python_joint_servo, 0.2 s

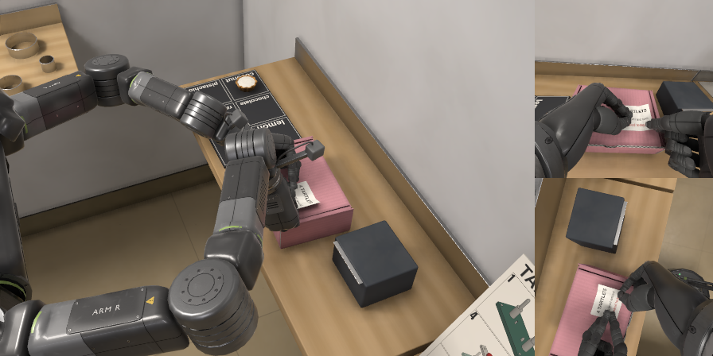R joints 119 24 -103 90 -89 81 -3, 595 -63 84, 46 52 -72, -11 -77 -63, 0, tips 17 46 122, 16 55 124, 7 45 62, -10 43 56, -22 42 51. L joints 88 29 -72 99 47 -63 100, 614 -10 89, 16 -65 -74, -97 -24 0, 0, tips 14 -39 124, 23 -47 125, 6 -49 124, -10 -41 61, -21 -40 55. Torso joints 184. Base. Camera 252 -736 985, 27 62 -74, 92 -39 1
right.servo_j([2.071, 0.419, -1.793, 1.565, -1.561, 1.406, -0.053])
right.gripper.move(0.000)
right.move_thumb(0.017, 0.046, 0.122)
right.move_index(0.016, 0.055, 0.124)
right.move_middle(0.007, 0.045, 0.062)
right.move_ring(-0.010, 0.043, 0.056)
right.move_little(-0.022, 0.042, 0.051)
left.servo_j([1.539, 0.512, -1.253, 1.737, 0.820, -1.097, 1.752])
left.gripper.move(0.000)
left.move_thumb(0.014, -0.039, 0.124)
left.move_index(0.023, -0.047, 0.125)
left.move_middle(0.006, -0.049, 0.124)
left.move_ring(-0.010, -0.041, 0.061)
left.move_little(-0.021, -0.040, 0.055)
torso.move(0.184)
base.move(0.000, 0.000, 0.000)

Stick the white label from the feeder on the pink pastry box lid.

right.servo_j([2.111, 0.445, -1.769, 1.586, -1.531, 1.445, -0.065])
right.move_thumb(0.018, 0.046, 0.122)
right.move_index(0.016, 0.054, 0.124)
right.move_ring(-0.010, 0.043, 0.055)
right.move_little(-0.022, 0.041, 0.051)
left.servo_j([1.575, 0.545, -1.220, 1.773, 0.875, -1.136, 1.733])
left.gripper.move(0.011)
left.move_thumb(0.014, -0.027, 0.125)
left.move_index(0.026, -0.064, 0.128)
left.move_middle(0.007, -0.065, 0.126)
left.move_ring(-0.010, -0.041, 0.063)
left.move_little(-0.021, -0.040, 0.057)
